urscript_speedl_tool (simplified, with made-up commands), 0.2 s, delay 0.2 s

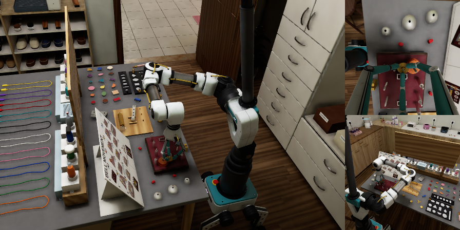R 55 1164 979, -2 100 -5, -97 -1 24, 23, tips 0 -17 199, 15 9 199, -16 9 199. Base. Camera 1228, 4 67 74, 100 -6 0

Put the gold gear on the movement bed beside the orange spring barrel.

speedl(in_tool([-0.035, 0.058, -0.091, -0.03, -0.01, 0.62]), a=5)
rq_move(220)
set_thumb([0.000, 0.002, 0.005])
set_index([0.000, 0.000, 0.000])
set_middle([0.010, -0.005, -0.001])
set_base([0.000, 0.000, 0.00])
